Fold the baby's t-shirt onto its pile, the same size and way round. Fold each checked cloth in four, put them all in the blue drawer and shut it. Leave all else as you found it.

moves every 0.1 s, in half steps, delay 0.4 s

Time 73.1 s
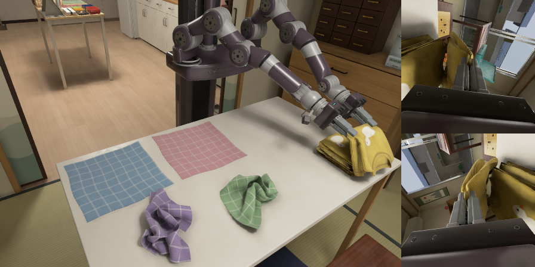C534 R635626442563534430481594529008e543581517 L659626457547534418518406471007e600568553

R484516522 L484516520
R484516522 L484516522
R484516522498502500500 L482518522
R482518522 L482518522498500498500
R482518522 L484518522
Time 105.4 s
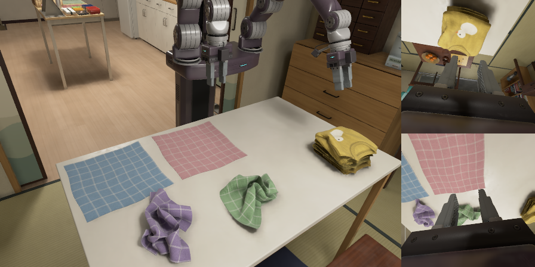C534 R517595472505600492584500554040e496499530 L631598477523591465584500554040e591516554

R536514484492490494497
R542514480490488492492
R550516477488488490500
R556518475486488488496
R562522473484486486500
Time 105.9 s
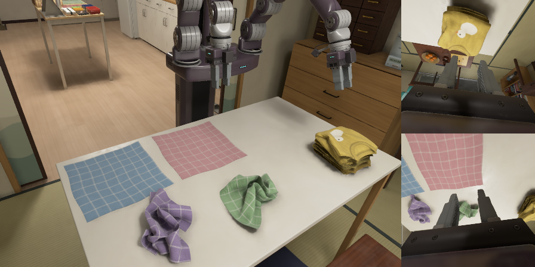C534 R522597469508599489582500557034e497501530 L631597477523591465584500554040e591518554

R566524471484484486495
R570524469484482484500
R574526469484482482495
R578526469484482482500
R580526467486482482495
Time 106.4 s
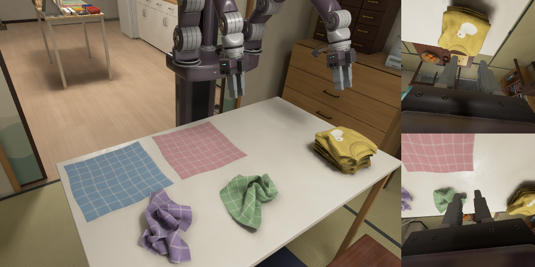C534 R537603461519596479574500567020e502504524 L631598477523591465584500554040e591518554

R582526467486482480500
R580528467484482478500
R580528469486482480500
R580528469488482480496
R578528471488482480500
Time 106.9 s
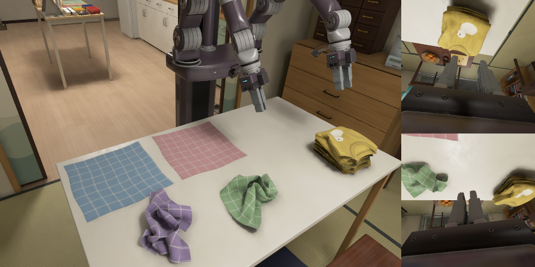C534 R558611452537589472562500579010e510512514 L631598477523591465584500554040e591518554

R574526473488484480495
R570526475490486480500
R566526477492488482500
R560526481492488484500
R556528483492490486500
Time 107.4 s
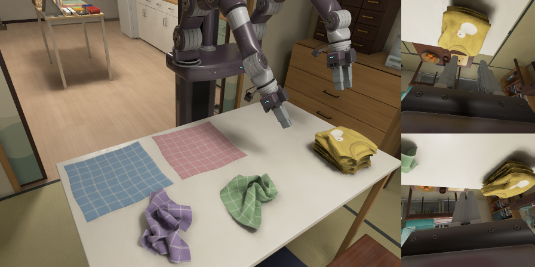C534 R580620443556577470547500588000e518528505 L631598477523591465584500554040e591518554

R552530485494492488500
R550532485494492488500
R550538485496492488500
R548540484496494488500
R544538486496494488500
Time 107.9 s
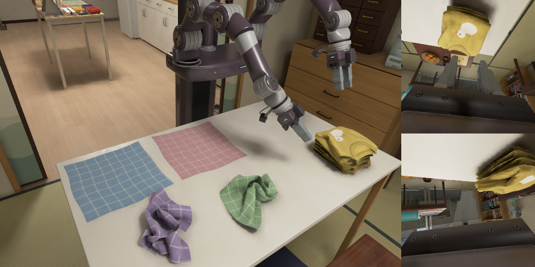C534 R597628436569567472537500593000e524546499 L631598477523591465584500554040e591518554

R540534490496494490500
R536526496496496494500
R532516500498498496500
R526506504
R524500508
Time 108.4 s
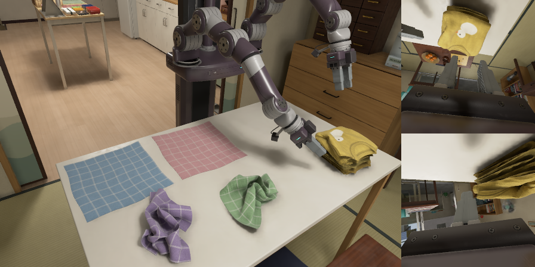C534 R610639432577560476531499595000e530565493 L631598477523591465584500554040e591518554

R522498512498500498500
R522498514
R522496512
R520498512
R518498512
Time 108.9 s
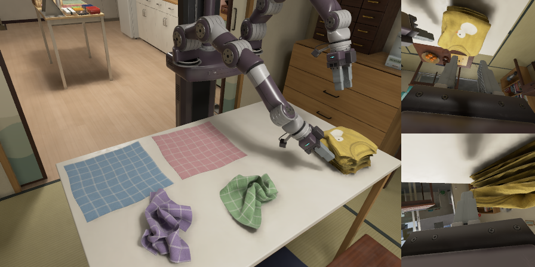C534 R618643432578558476529500596000e535575493 L631598477523591465584500554040e591518554

R516498512
R514498512
R512498510
R508498506
R504498504
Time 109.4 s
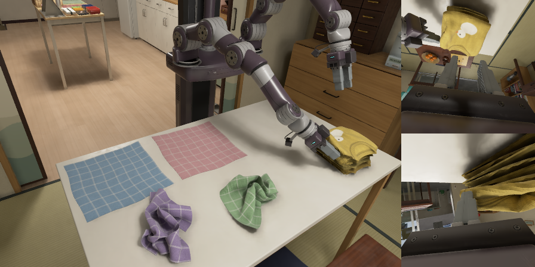C534 R625643435579557476529500596000e539577495 L631598477523591465584500554040e591518554

hold
hold
hold
hold
hold
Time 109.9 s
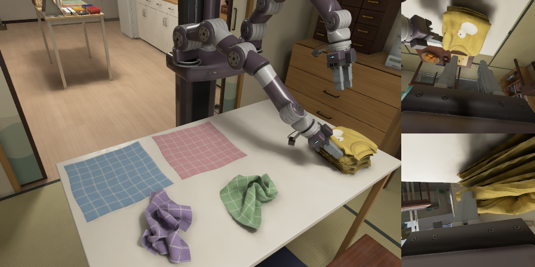C534 R627643437579557476529500596000e540577496 L631598477523591465584500554040e591518554

R496496504
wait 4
R500498502
R504498504
R508496506
R510496506
R512498506
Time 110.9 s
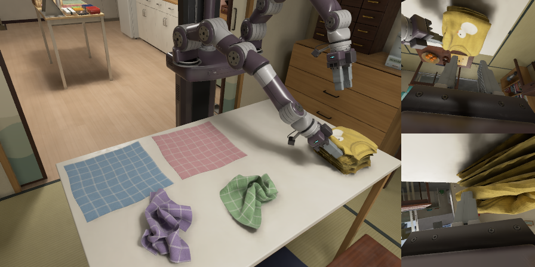C534 R627643437579557476529500596000e540577496 L631598477523591465584500554040e591518554

R512498506
R508498506
hold
R494496502
R484494502
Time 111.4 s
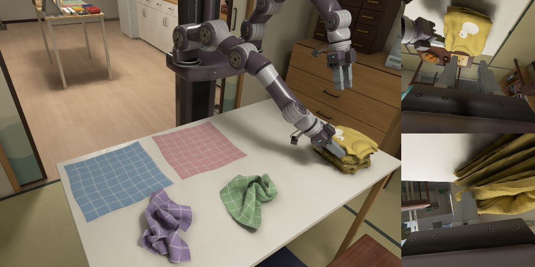C534 R630643438579557476529500596000e541578496 L631598477523591465584500554040e591518554

R472492502500500502500
R462490500
R456490500502500502500e482468494 Le502502500
R454492500502500502500
R454492500500500504500
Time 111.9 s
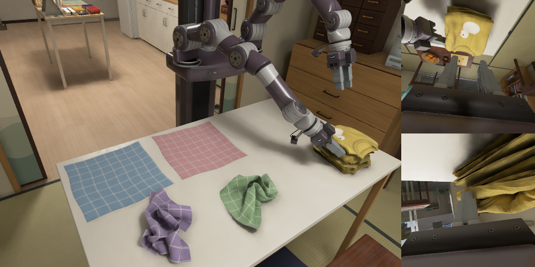C534 R629643438578557476529500596000e541577496 L632598477523591465584500554040e591518554

R460492500
R470492500502500502500
R480496502
R490498502
hold
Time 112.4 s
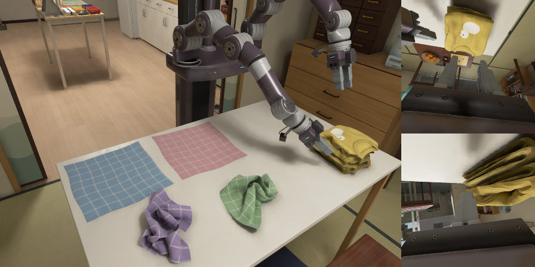C534 R617640437577559476530500596000e536569496 L631598477523591465584500554040e591518554

R498498502
hold
R496496502
R492496506500502502500
R486494512500502504510 L498500504500498500500
R478486520502504506506 L498502506
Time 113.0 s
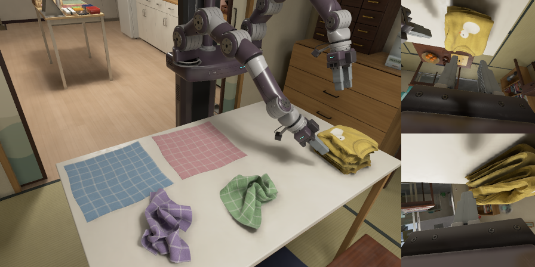C534 R614640437577560477529500596000e533567496 L631598477523591465584500554040e591518554

R470482528504506508507 L498504508502500500500
R460480536504508512500 L498506510504500502500
R452478542504510516506 L496506510
R447474549506512516500 L496508512502500502500
R443472553508512518503 L496510514504500502500
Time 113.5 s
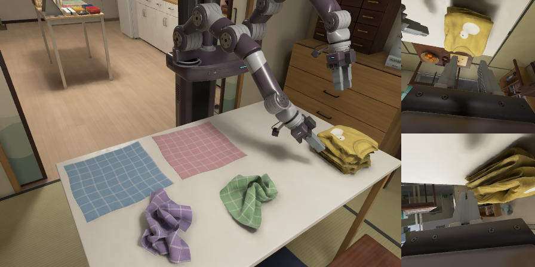C534 R610638440574563475532500595002e532562497 L631598477523591465584500554040e591518554

R437472557510514520500 L496510514504500504500
R435472559510514520503 L496512514504500504500
R435472561510514520500 L496512514506500504500
R435474563510514520503 L496512516506500502500
R437476563512514520500 L496514516506500502500
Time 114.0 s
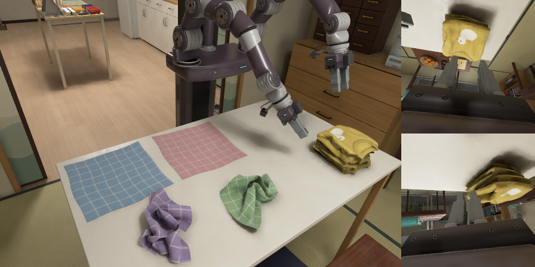C534 R595631454559575471544500590011e526541509 L631601480520593469584500554040e592518554

R443478559512514518503 L496514516506500504500
R453486550510512516500 L496514516504500504500
R466492542508510512500 L498510514504500502500
R470494538508508510503 L498508512504500502500
R476496534506506510500 L496506510
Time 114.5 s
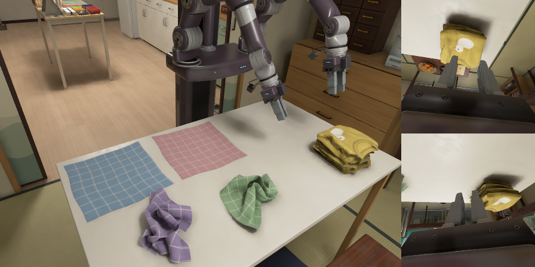C534 R579624470542586472555500583020e523520517 L630605484517595474584499554040e593519554

R482498530506506508500 L496506508502500502500
R488498528506506508500e502492512 L496504508502500502500e504504496
R492496526504506506500 L498506508502500502500
R486492530504506508503 L496508508504500502500
R492486548506510510500 L496504510504500502500
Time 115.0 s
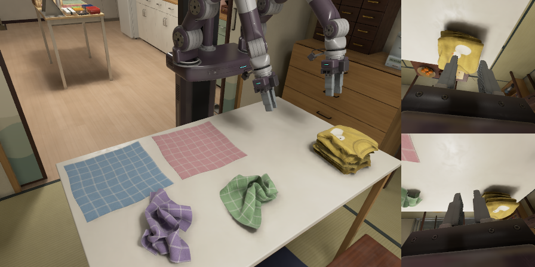C534 R572622479534591474561500579023e524512520 L629608487516596477584500554040e593519554

R499492574510512512503 L496512514504500502500
R509492592512514514500 L496514518504500504500
R519492602512516514504 L496514518506500504500
R525492606514516514500 L496514516506500504500
R531492608514514514503 L496512514506500504500
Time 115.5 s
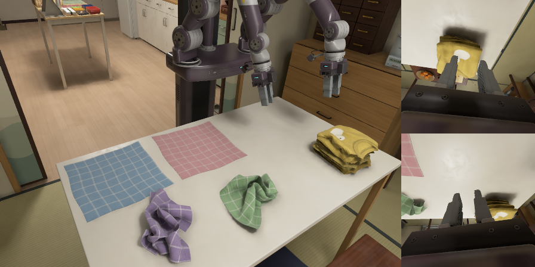C534 R571621489526594478566499575029e524510525 L629610489513597480584500554040e594520553

R535494608516514512500 L496512514
R537494608516514510500 L496510514504500502500
R537492602514512508500 L494508512504500502500
R537494594514512508504 L496506510504500502500
R533494580512510506500 L496506508
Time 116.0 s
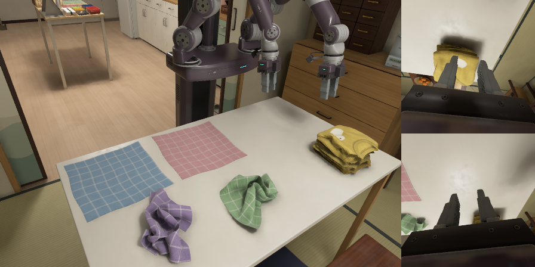C534 R578619517511598486576501565036e529509537 L628614493510598485584500554040e595521553

R529496568510508506500 L496504506502500502500
R521498550510506504500 L496502504
R514498534 L498500502
R506498518504502500500
L496498502
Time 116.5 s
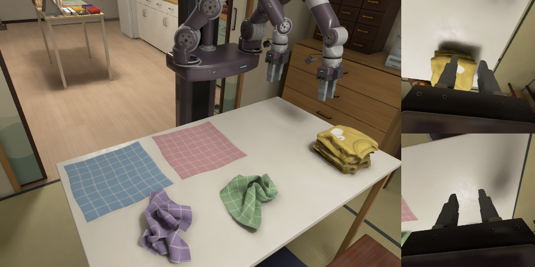C534 R588618541502600496583501556040e536512547 L628617496508599488584500554040e595522553

R498498502
hold
hold
hold
hold
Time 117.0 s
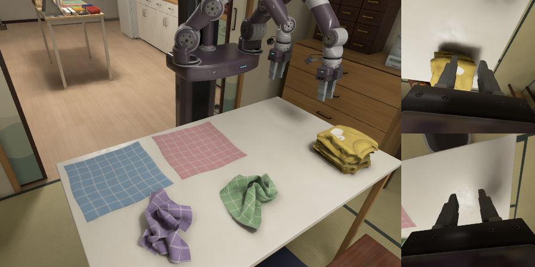C534 R591618547500600499584500554040e539514550 L627618496507599489584500554040e596522553

L496496498
R498498498
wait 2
R496500502
B500499500
B499494500
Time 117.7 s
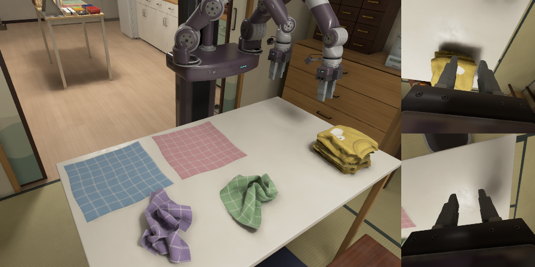C534 R591617547500600500584500554040e539514549 L627617496507599488584500554040e596522552

B499485500
B498476500
R492496496 B497467500
B497459500
B496453500
B495447500
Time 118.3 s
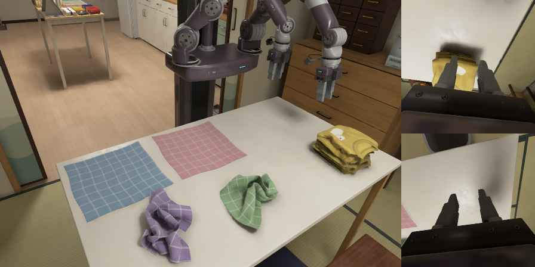C534 R589618546500600499584501554040e536514548 L625618495507599488584500554040e593522551

B495442500
B495437500
B495434500
B494432501
B494432501
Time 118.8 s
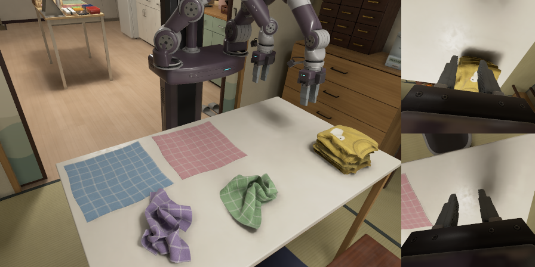C534 R568618535500600500584500554040e515514537 L604618484507599488584500554040e572522540

B494431500
B494433500
B495436500
B495439500
B495444500
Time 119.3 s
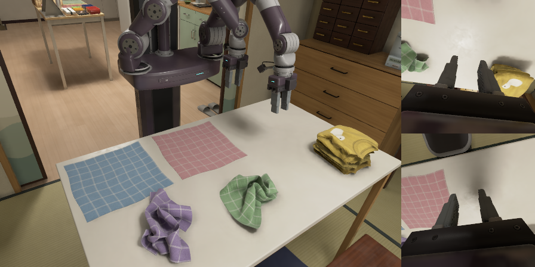C534 R532617516500600500584500554040e477514517 L569617465507599489584500554040e533522520

B496451500
B497456500
B497464500
B497472500
B498480500
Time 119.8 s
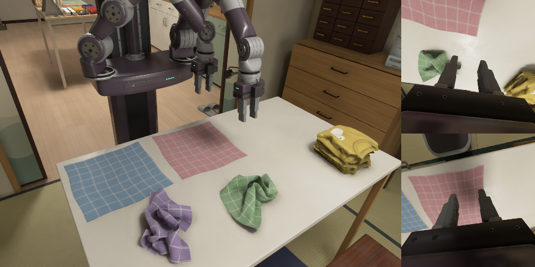C534 R505617501500600500584500554040e453514504 L541617450508599489584500554040e510522507

B499489500
hold
hold
hold
hold
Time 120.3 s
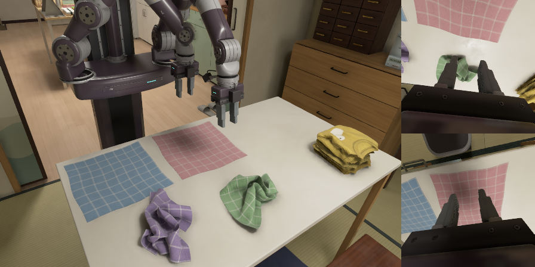C534 R488617493500600500584500554040e437514495 L525617442508599489584500554040e493522499

hold
R496508500 L494502500
R498522500500502500500 L494510500
R500540502 L494518498502502502500
R500556502500502500500 L492526496504504502500
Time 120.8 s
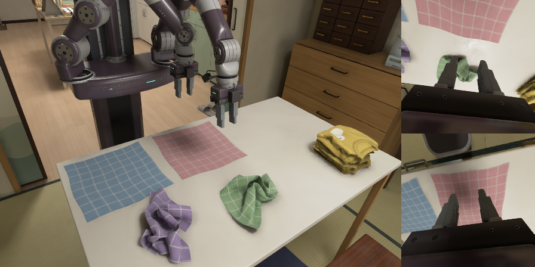C534 R488618493500600500584500554040e436514495 L525617442507599488584500554040e493522498

R500568502500504498500 L488532498
R498576502500506498500 L488534498502502502500
R498578502 L486536498504504502500
R500578502500504500500 L488536496504504502500
R500572500500504500500 L488532496504504502500
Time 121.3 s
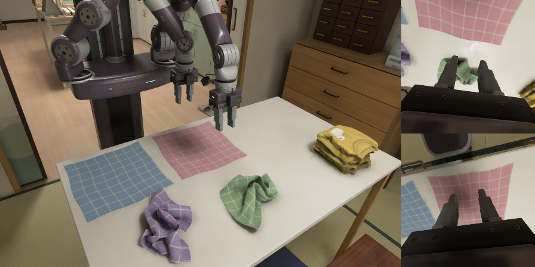C534 R489626493500600500585500553040e441519495 L523622441506599490585500553040e493524496

R498562500500504498500 L490526496
R498544502 L492518498
R498528502 L492512500500502500500
R498512502
hold
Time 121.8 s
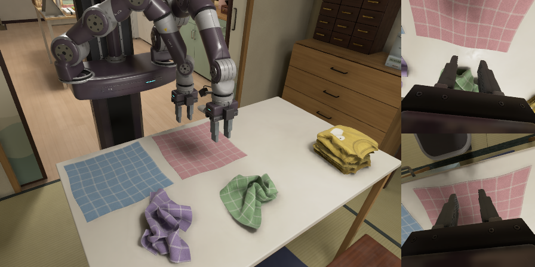C534 R489648493499600500587501549040e452532495 L521632440504600493586500550040e494530491

hold
hold
R498498500
hold
hold
